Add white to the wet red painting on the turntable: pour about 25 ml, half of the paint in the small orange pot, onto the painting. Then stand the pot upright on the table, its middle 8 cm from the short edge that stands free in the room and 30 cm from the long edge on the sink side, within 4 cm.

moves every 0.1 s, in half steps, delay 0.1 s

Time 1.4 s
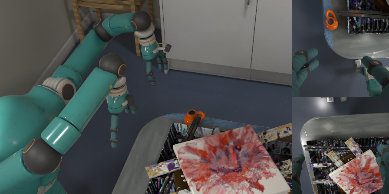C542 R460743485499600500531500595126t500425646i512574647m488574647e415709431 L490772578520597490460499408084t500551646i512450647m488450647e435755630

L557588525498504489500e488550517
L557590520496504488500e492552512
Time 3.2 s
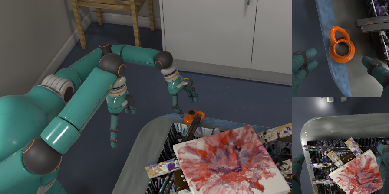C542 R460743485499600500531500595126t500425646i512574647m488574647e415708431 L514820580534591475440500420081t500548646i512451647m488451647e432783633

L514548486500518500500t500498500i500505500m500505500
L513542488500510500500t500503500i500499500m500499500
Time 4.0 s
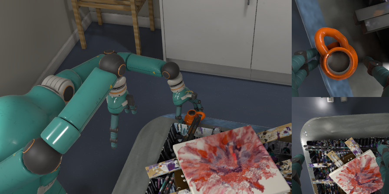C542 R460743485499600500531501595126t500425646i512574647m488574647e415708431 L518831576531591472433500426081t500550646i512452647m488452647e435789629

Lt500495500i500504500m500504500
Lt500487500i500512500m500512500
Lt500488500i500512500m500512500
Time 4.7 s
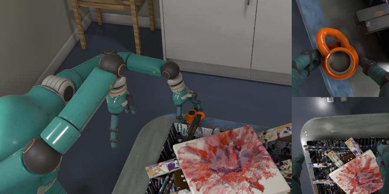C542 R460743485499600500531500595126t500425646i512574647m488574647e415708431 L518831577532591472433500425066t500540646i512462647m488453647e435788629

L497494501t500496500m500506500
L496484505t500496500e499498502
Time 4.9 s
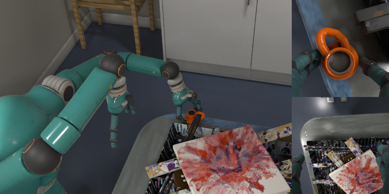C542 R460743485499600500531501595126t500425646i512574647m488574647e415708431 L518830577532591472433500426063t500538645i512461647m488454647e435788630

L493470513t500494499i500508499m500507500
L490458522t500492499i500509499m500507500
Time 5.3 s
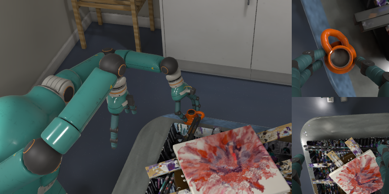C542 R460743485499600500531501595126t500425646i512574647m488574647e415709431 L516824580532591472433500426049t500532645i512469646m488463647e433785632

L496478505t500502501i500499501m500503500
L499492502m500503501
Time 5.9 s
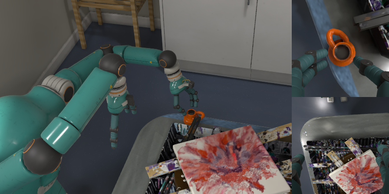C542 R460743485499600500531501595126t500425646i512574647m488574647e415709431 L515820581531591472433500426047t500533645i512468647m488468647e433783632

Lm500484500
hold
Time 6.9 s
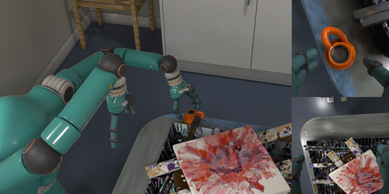C542 R460743485499600500531501595126t500425646i512574647m488574647e415709431 L516827579531591471432500427081t500550645i512451647m488452647e433786631

L507526492
L506518494
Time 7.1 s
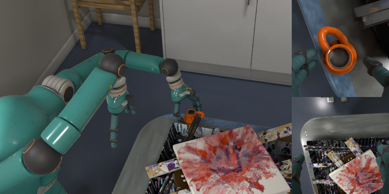C542 R460743485499600500531501595126t500425646i512574647m488574647e415709431 L517830578531591471432500427081t500550645i512451647m488452647e434788630

L503512497
hold
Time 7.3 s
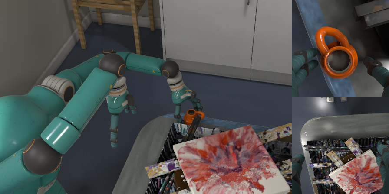C542 R460743485499600500531501595126t500425646i512574647m488574647e415709431 L517831577531591471432500427081t500550645i512451647m488452647e434789630

hold
Lt500497500i500501500m500502500
Lt500488500i500510500m500510500
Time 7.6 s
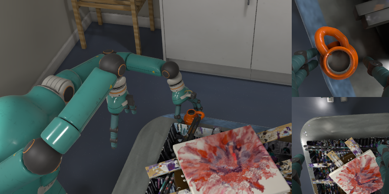C542 R460743485499600500531500595126t500425646i512574647m488574647e415709431 L517831577531591471432500427081t500549645i512451647m488452647e434789630

Lt500487500i500512500m500512500
Li500512500m500512500
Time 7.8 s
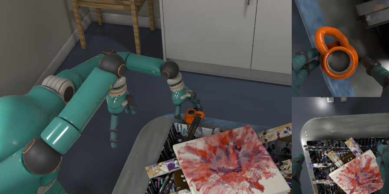C542 R460743485499600500531501595126t500425646i512574647m488574647e415709431 L517831578531591471432500427067t500541645i512458647m488455647e434788630

Lt500495500m500501500
Li500502500m500504500
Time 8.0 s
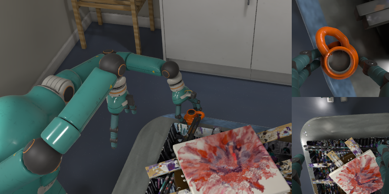C542 R460743485499600500531501595126t500425646i512574647m488574647e415709431 L517831578531591471432500427063t500539646i512461647m488456647e434788630

Lt500496499i500502499
Lt500493499i500506499m500508499
L501502498t500493499i500507499m500509499
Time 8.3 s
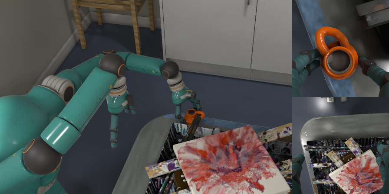C542 R460743485499600500531501595126t500425646i512574647m488574647e415709431 L517831578531591471432500427062t500537645i512460647m488456647e434788630

Lt500493499i500509499m500510499
Lt500492499m500511499
Lt500492499i500510499
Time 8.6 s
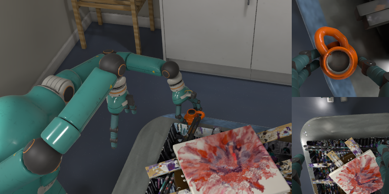C542 R460743485499600500531501595126t500425646i512574647m488574647e415709431 L517831578531591471432500427061t500536645i512460647m488457646e434788630

L499500497t500491499i500511499m500512500
L499498497t500490498i500512498
L499496497i500513498m500513499
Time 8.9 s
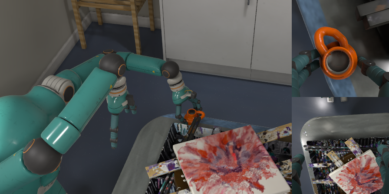C542 R460743485499600500531501595126t500425646i512574647m488574647e415709431 L517831578531591471432500427061t500536645i512460647m488457647e434788630

L499496497t500489498i500514498
L499494497t500488498m500513499
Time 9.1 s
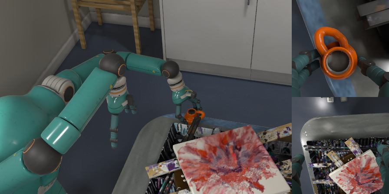C542 R460743485499600500531501595126t500425646i512574647m488574647e415709431 L517830578531591471432500427060t500536645i512460647m488458646e434788630

L499492497t500487497i500515498m500513499
L501488498t500484497i500517498m500514499
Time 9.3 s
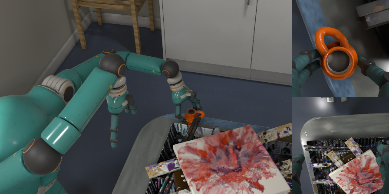C542 R460743485499600500531501595126t500425646i512574647m488574647e415709431 L517830578531591471432500427059t500536645i512461647m488459647e434788630

L501482498
L500486500
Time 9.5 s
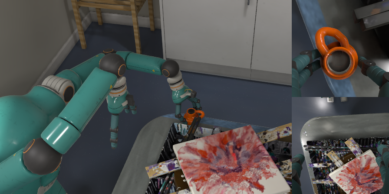C542 R460743485499600500531501595126t500425646i512574647m488574647e415709431 L517828577531591471432500427059t500537645i512462647m488460647e434787630

L500490500
hold
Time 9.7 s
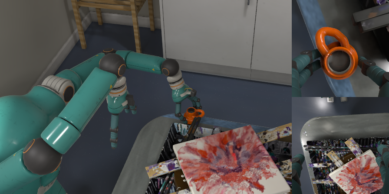C542 R460743485499600500531501595126t500425646i512574647m488574647e415709431 L517828577531591471432500427059t500537645i512462647m488460647e434787630

hold
L495486502
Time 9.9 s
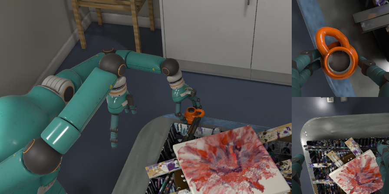C542 R460743485499600500531501595126t500425646i512574647m488574647e415709431 L517827577531591471432500427059t500537645i512462647m488460647e434787630

L490470503
L490450503
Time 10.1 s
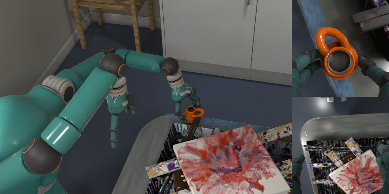C542 R460743485499600500531501595126t500425646i512574647m488574647e415709431 L516824578531591471432500427059t500537645i512462647m488460647e434785631

L494434500
L501416492502506501500e517462495
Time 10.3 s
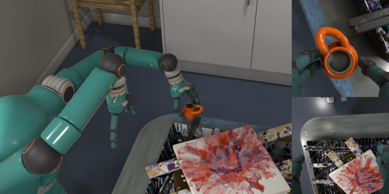C542 R460743485499600500531501595126t500425646i512574647m488574647e415709431 L515818578531591471432500427059t500537645i512462647m488460647e434781631

L507406481503514499500e534460482
L515408465504522499500e544460473
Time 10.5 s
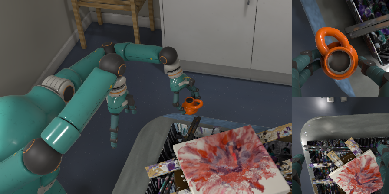C542 R460743485499600500531501595126t500425646i512574647m488574647e415709431 L516808576530591470428501431059t500537645i512462647m488460647e437777630

L520416450506528500500e557466459
L527430437507530498500e569480444
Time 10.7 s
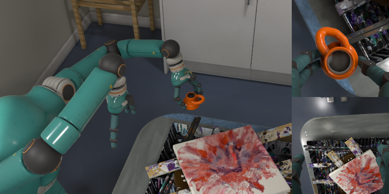C542 R460743485499600500531501595126t500425646i512574647m488574647e415709431 L518799571526592470421502438059t500537645i512462647m488460647e444773626

L529442430510530497500e573490433
L531452420513530494500e575494421
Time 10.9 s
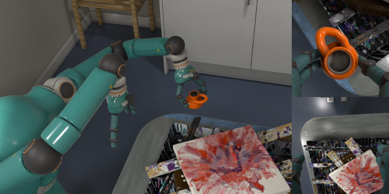C542 R460743485499600500531501595126t500425646i512574647m488574647e415709431 L521793564524593470415505447059t500537645i512462647m488460647e452772619

L532458411513530492500e571494413
L534468406514528490500
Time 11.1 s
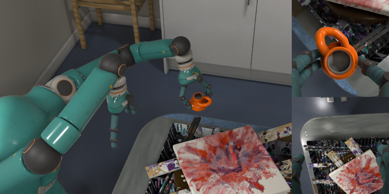C542 R460743485499600500531501595126t500425646i512574647m488574647e415709431 L524789555523593472410509458059t500537645i512462647m488460647e459772610

L535476402514528490500
L537482403515526488500e545472416
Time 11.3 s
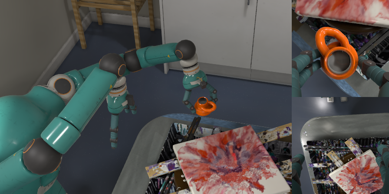C542 R460743485499600500531501595126t500425646i512574647m488574647e415709431 L528786545523594475406514468059t500537645i512462647m488460647e466770600

L536490405517524487500e535470419
L534494404518522485500
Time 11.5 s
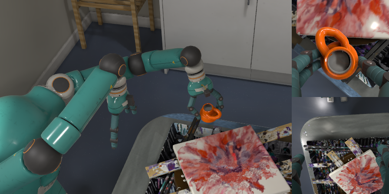C542 R460743485499600500531501595126t500425646i512574647m488574647e415709431 L533785535525595479405520478059t500537645i512462647m488460647e470767591

L533498401517520483500
L534502404517518481500
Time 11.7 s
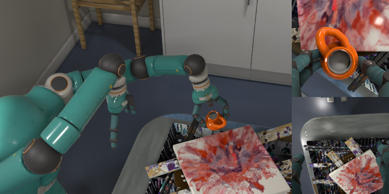C542 R460743485499600500531501595126t500425646i512574647m488574647e415709431 L536785524529594484405527486059t500537645i512462647m488460647e473765581

L532506403520518480500
L531508407521516478500
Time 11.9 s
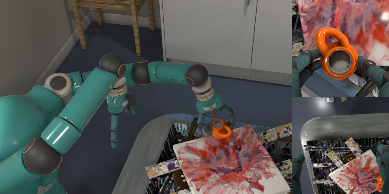C542 R460743485499600500531501595126t500425646i512574647m488574647e415709431 L540786514534593489406534495059t500537645i512462647m488460647e475763571

L529510413521512476500
L525510424522508474500
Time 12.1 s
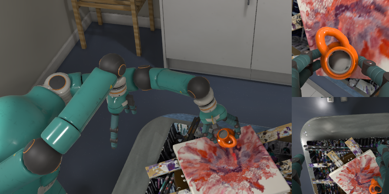C542 R460743485499600500531501595126t500425646i512574647m488574647e415709431 L544787505541591495409542503059t500537645i512462647m488460647e476762562

L518510437523506472500
L510502461520504473500
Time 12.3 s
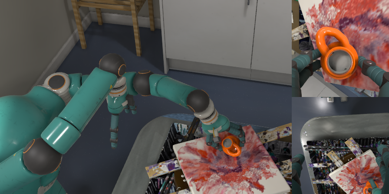C542 R460743485499600500531501595126t500425646i512574647m488574647e415709431 L547788498550586502414550509059t500537645i512462647m488460647e476762554

L503494486520502473500
L500490500520500473500t500482496i500515497
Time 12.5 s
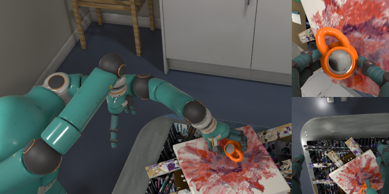C542 R460743485499600500531501595126t500425646i512574647m488574647e415709431 L547788496558581508419557514059t500537645i512462647m488460647e475762553

L498490499520500473500
L499490497521500476500
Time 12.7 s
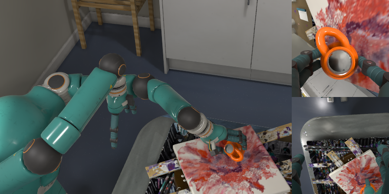C542 R460743485499600500531501595126t500425646i512574647m488574647e415709431 L547787497566574514425564518059t500537645i512462647m488460647e475762553

L497490497521500476500
L497490497521500476500e498490493
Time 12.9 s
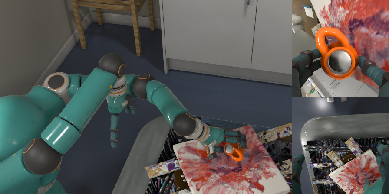C542 R460743485499600500531501595126t500425646i512574647m488574647e415709431 L547785496572566519431568524059t500537645i512462647m488460647e475761552

L496490499521500476500e498480495
L496490499522500474500e497474490
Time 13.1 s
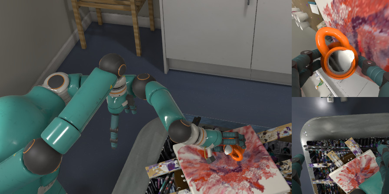C542 R460743485499600500531501595126t500425646i512574647m488574647e415709431 L547784496578558525437572530059t500537645i512462647m488460647e475760551

L496490499520500475500e497478490
L497494497515500482500e496484492
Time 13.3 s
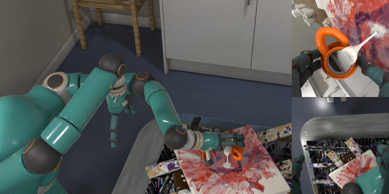C542 R460743485499600500531500595126t500425646i512574647m488574647e415709431 L547783496583548529444575536059t500537645i512462647m488460647e475757550

L498498499510500489500
hold
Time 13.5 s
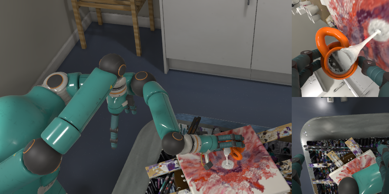C542 R460743485499600500531501595126t500425646i512574647m488574647e415709431 L547783496585543531448576539059t500537645i512462647m488460647e475756549

hold
hold
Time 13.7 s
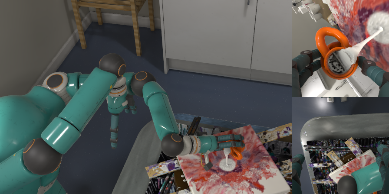C542 R460743485499600500531500595126t500425646i512574647m488574647e415709431 L547783496585542531448576539059t500537645i512462647m488460647e475756549

hold
hold
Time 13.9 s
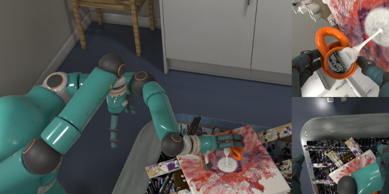C542 R460743485499600500531500595126t500425646i512574647m488574647e415709431 L547783496585542531448576539059t500537645i512462647m488460647e475756549

hold
hold
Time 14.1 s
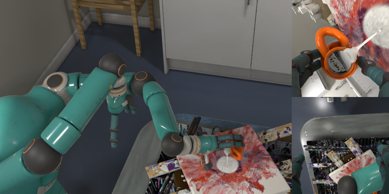C542 R460743485499600500531501595126t500425646i512574647m488574647e415709431 L547783496585542531448576539059t500537645i512462647m488460647e475756549

hold
hold
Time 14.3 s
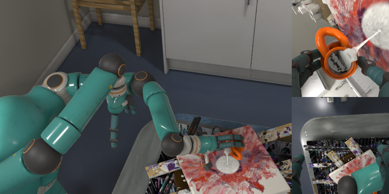C542 R460743485499600500531501595126t500425646i512574647m488574647e415709431 L547783496585542531448576539059t500537645i512462647m488460647e475756549

hold
hold
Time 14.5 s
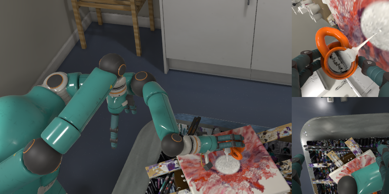C542 R460743485499600500531501595126t500425646i512574647m488574647e415709431 L547783496585542531448576539059t500537645i512462647m488460647e475756549

hold
L500500500497500503500
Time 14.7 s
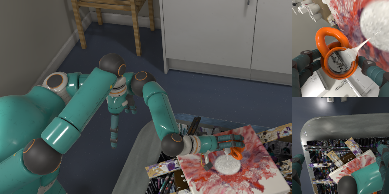C542 R460743485499600500531501595126t500425646i512574647m488574647e415709431 L547783496585542531448576539059t500537645i512462647m488460647e475756549

L502502501492500510500
L503504503485500518500
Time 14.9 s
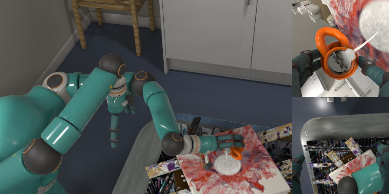C542 R460743485499600500531500595126t500425646i512574647m488574647e415709431 L547783496584546530446575537059t500537645i512462647m488460647e475756550

L503506503479500524500
L503508503475500527500
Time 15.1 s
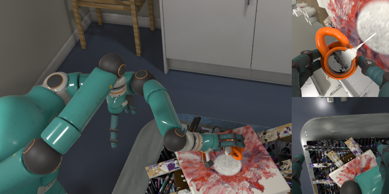C542 R460743485499600500531500595126t500425646i512574647m488574647e415709431 L547784496579555526439573531059t500537645i512462647m488460647e475756551

L501508503475500529500
L501508503475500529500
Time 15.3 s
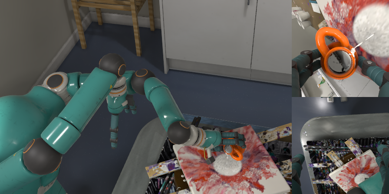C542 R460743485499600500531500595126t500425646i512574647m488574647e415709431 L547785496573565520432569525059t500537645i512462647m488460647e475756553

L501508503477500528500
L502510501477500528500
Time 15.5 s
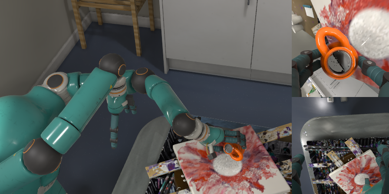C542 R460743485499600500531500595126t500425646i512574647m488574647e415709431 L547786497566574514425563519059t500537645i512462647m488460647e475756554

L500510500475500527500
L500508500482500521500
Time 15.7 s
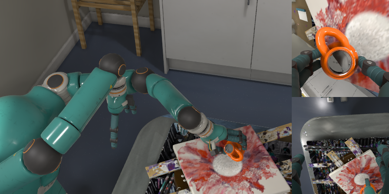C542 R460743485499600500531500595126t500425646i512574647m488574647e415709431 L547788496558581507419557513059t500537645i512462647m488460647e475756554

L499504502489500513500
hold
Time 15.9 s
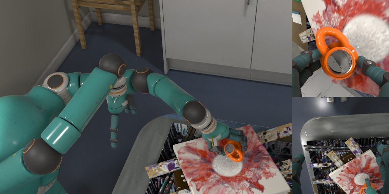C542 R460743485499600500531501595126t500425646i512574647m488574647e415709431 L547789496553585503416553511059t500537645i512462647m488460647e475756555

L500500500
hold
